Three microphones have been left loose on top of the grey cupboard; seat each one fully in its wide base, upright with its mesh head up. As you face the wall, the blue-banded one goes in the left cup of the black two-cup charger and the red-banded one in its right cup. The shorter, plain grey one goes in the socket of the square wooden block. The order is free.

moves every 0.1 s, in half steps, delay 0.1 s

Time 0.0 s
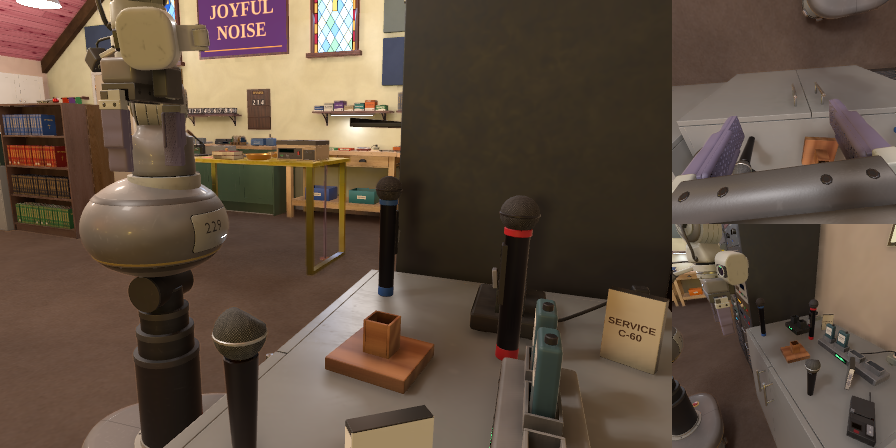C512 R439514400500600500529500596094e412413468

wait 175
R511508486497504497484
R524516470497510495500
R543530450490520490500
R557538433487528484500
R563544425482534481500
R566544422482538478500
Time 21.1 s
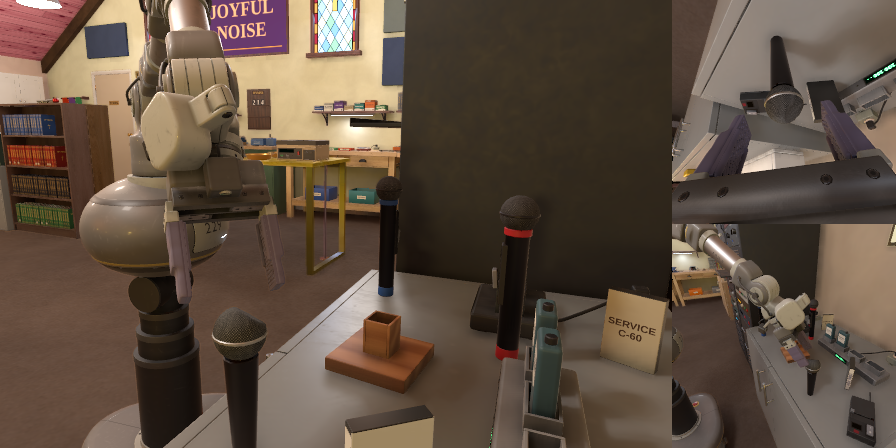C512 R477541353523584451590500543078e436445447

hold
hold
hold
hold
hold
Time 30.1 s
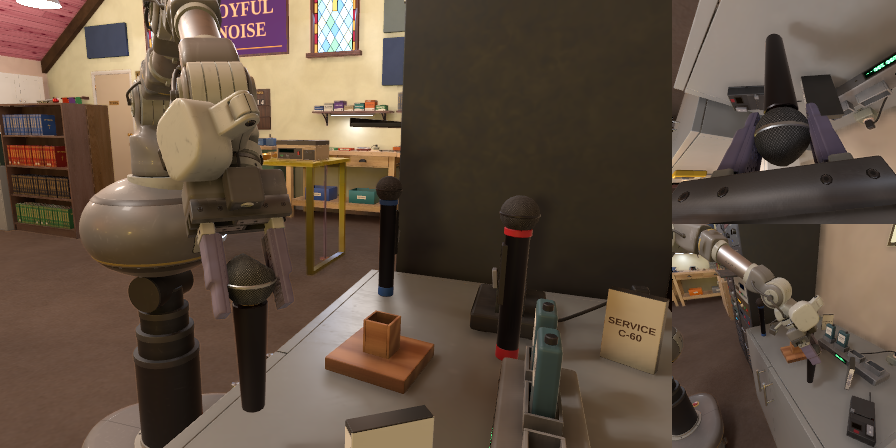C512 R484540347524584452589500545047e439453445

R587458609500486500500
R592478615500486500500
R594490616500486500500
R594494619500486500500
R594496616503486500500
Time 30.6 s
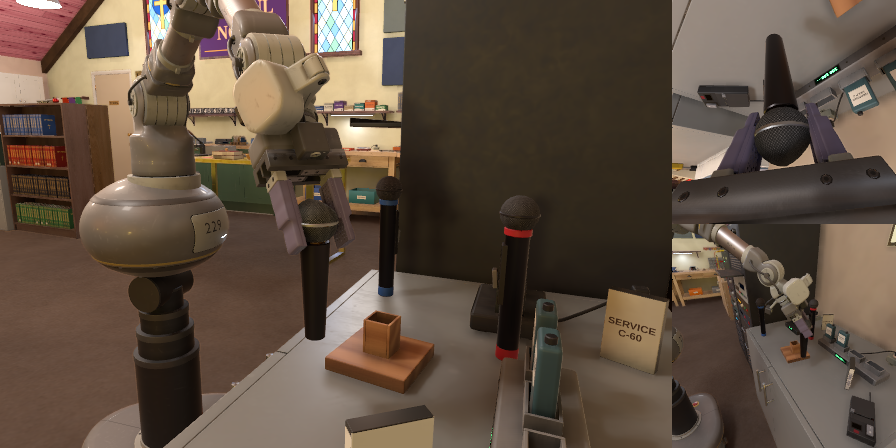C512 R500532366528584453586500552047e446440457

R591498614503488500500
R582502602503490500500
R568508588500492500500
R549514563
R530520542
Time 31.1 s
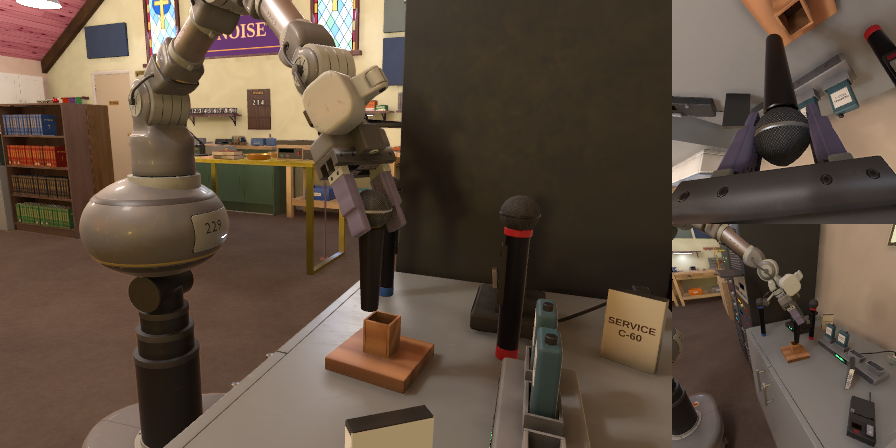C512 R516532386531584456581500558047e455436468

R515516523
R507510511
hold
hold
hold
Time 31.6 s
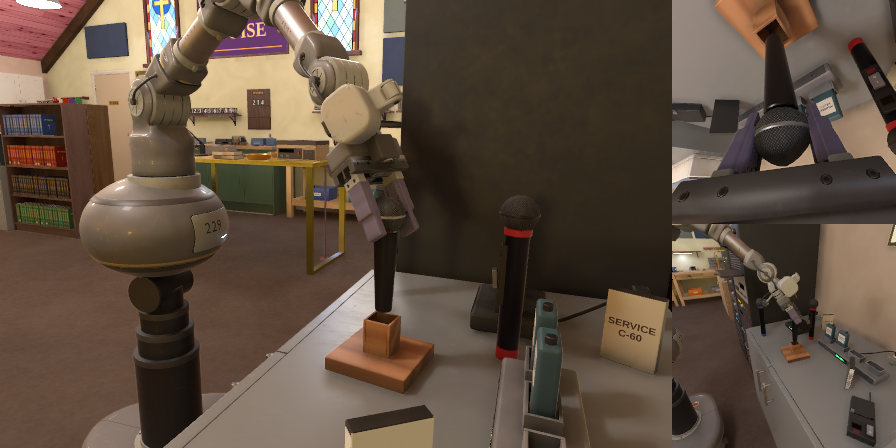C512 R521535392532584456581500559047e458437471

hold
hold
hold
hold
hold
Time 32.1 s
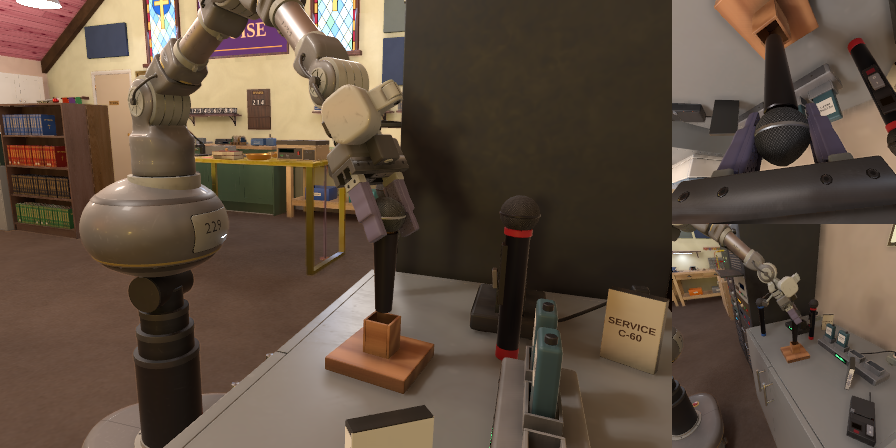C512 R521535392532584456581500559047e458437471

hold
hold
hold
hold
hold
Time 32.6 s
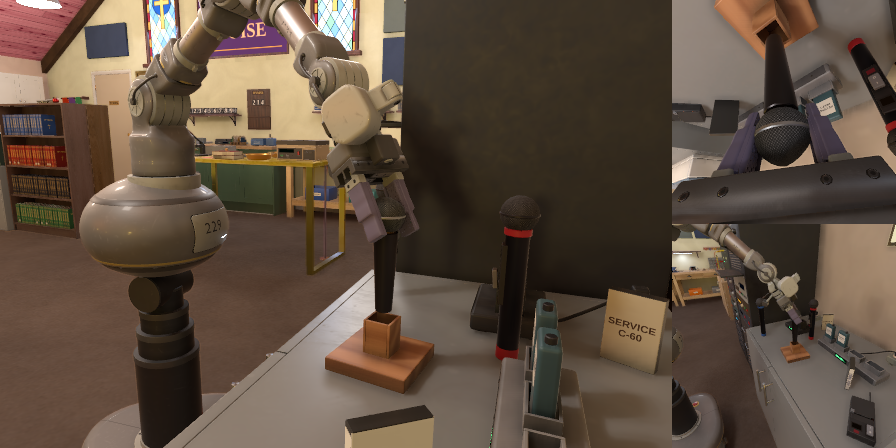C512 R521535392532584456581500559047e458437471

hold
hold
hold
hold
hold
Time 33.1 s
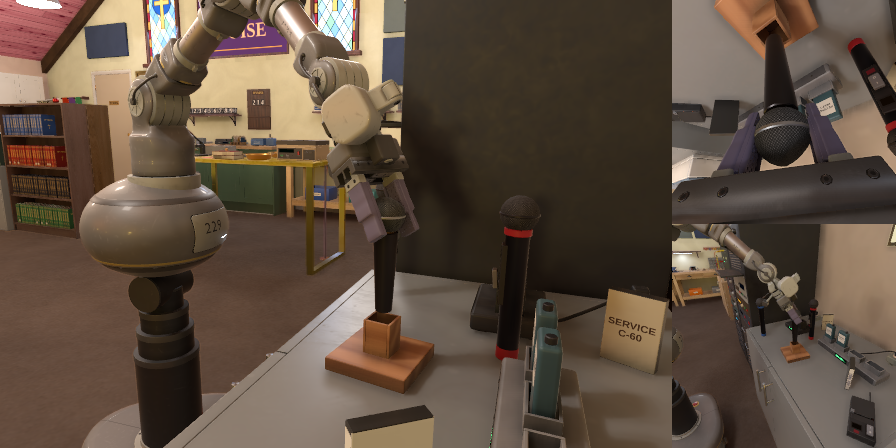C512 R521535392532584456581500559047e458437471

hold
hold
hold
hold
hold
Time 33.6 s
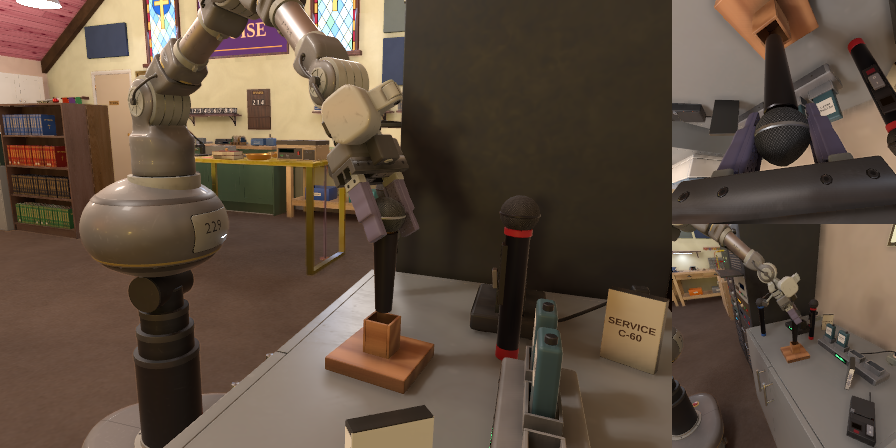C512 R521535392532584456581500559047e458437471

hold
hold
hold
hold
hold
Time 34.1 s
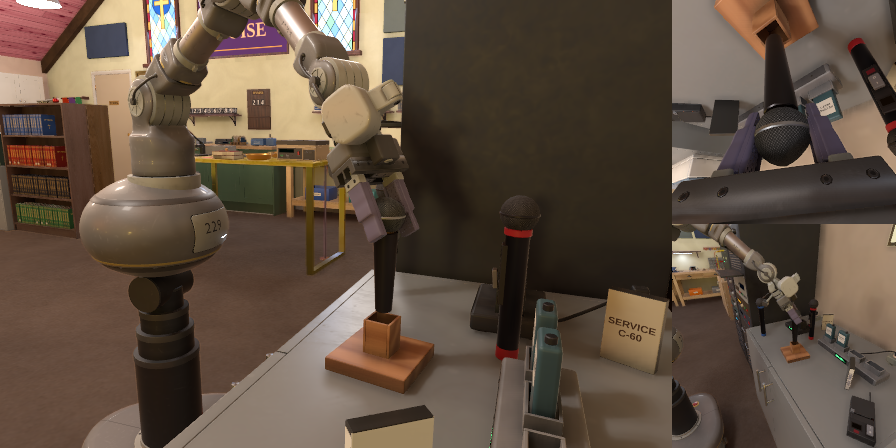C512 R521535392532584456581500559047e458437471

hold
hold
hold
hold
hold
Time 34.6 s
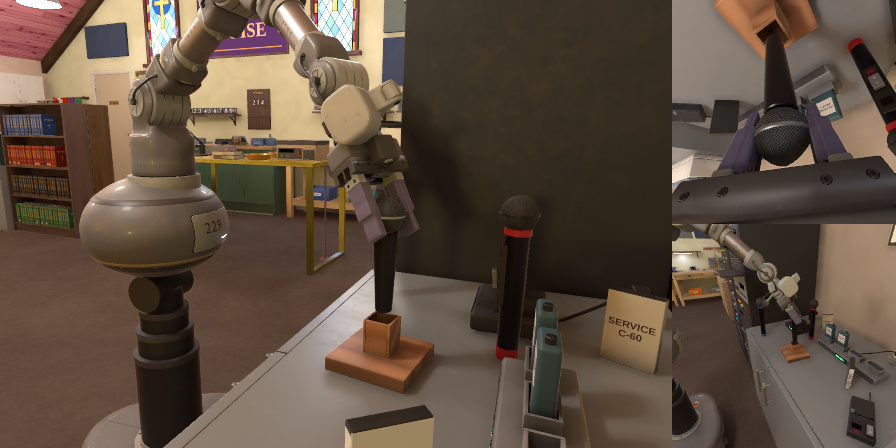C512 R521535392532584456581500559047e458437471

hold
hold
R499504502
R499512502
R499516502
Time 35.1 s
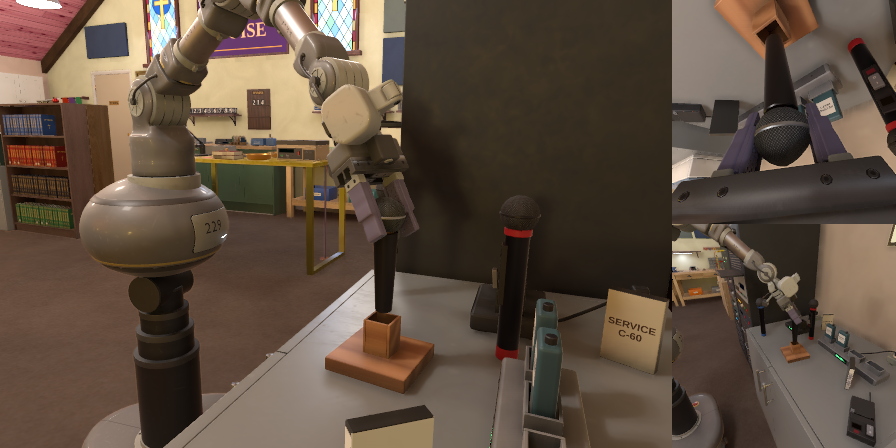C512 R521535392532584456581500559047e458437471

R500520500
R500528500
R500540500
R499554502
R499560502
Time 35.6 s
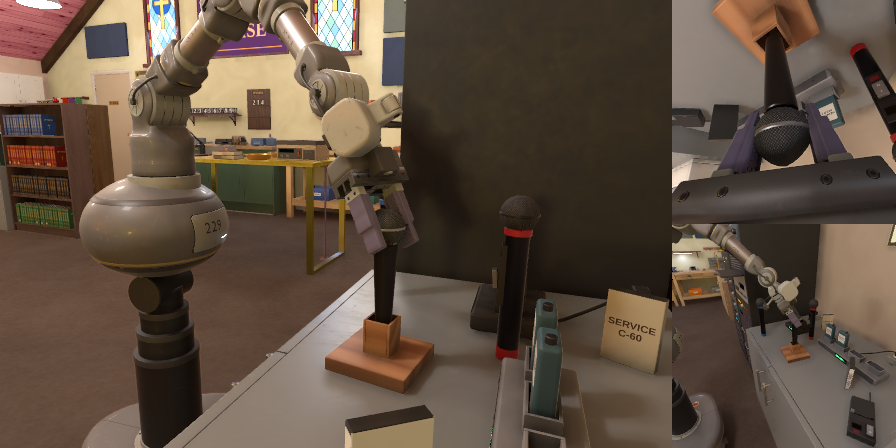C512 R521540392532584456581500559047e459440470

R499554502
R499544502
R500526500
R499514502
hold
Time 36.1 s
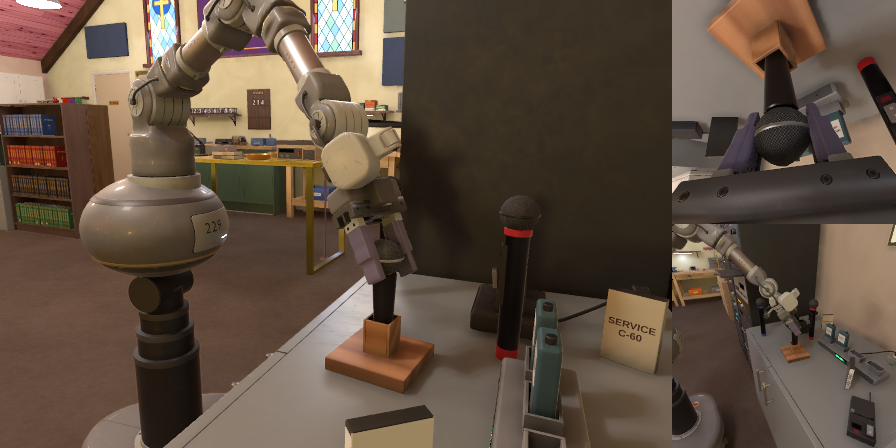C512 R521550392532584456581500559047e461446468

hold
hold
hold
hold
hold
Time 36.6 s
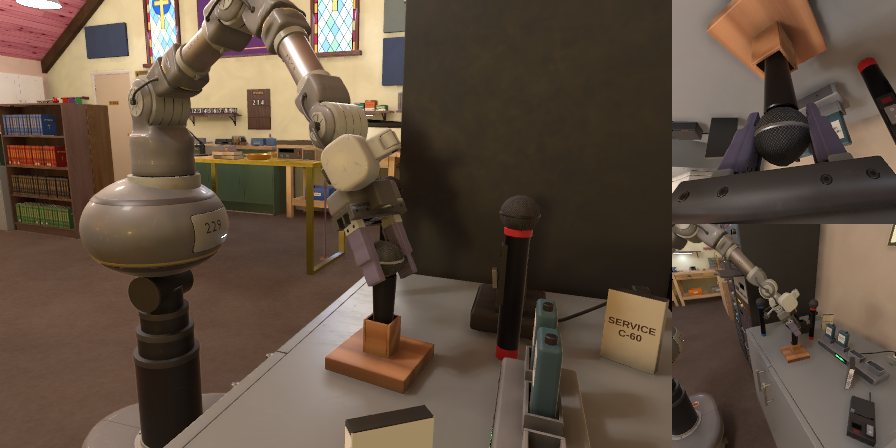C512 R521550392532584456581500559047e461446468

hold
hold
hold
hold
hold
